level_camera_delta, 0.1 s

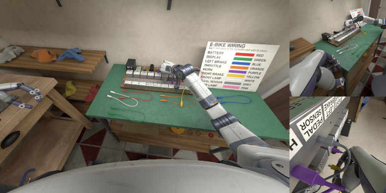R 163 446 613, 24 50 83, -96 0 27, 1, tips 18 35 106, 19 56 108, 7 45 63, -10 43 55, -22 42 51. L -495 355 241, 50 84 -22, -61 15 -78, 24, tips 15 -28 124, 21 -66 125, 4 -66 125, -12 -67 122, -27 -69 109. Base. Camera 538, 0 79 61, 100 0 0

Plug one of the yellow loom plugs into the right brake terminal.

R499501501500500500499t501511494i502489493m500500499r500501499l500501499 L500500500500500500499t500500500i500500499m500501500r500500500l500500500 B500500500
